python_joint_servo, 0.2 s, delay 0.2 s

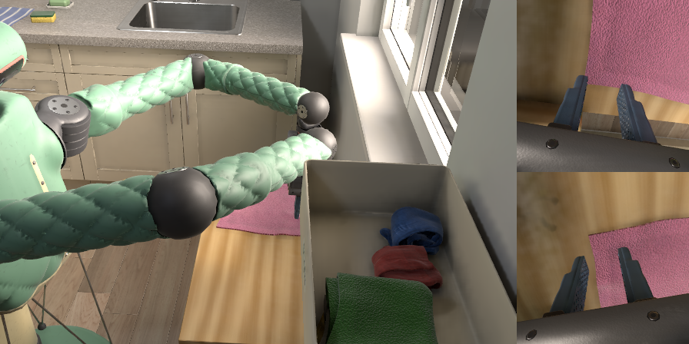R joints 109 -8 -110 76 -63 76 148, 716 328 69, -7 -2 -100, -95 -31 7, 33. L joints 74 77 -68 110 91 -100 -44, 659 529 62, -7 -1 -100, -97 -23 8, 33. Torso joints 463. Camera 897 -750 933, -23 79 -56, 96 30 3
right.servo_j([1.895, -0.131, -1.922, 1.330, -1.092, 1.319, 2.578])
right.gripper.move(0.033)
left.servo_j([1.287, 1.336, -1.191, 1.918, 1.587, -1.741, -0.768])
left.gripper.move(0.033)
torso.move(0.463)

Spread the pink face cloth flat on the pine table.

right.servo_j([1.878, -0.138, -1.935, 1.327, -1.105, 1.300, 2.580])
left.servo_j([1.274, 1.330, -1.196, 1.905, 1.570, -1.721, -0.760])
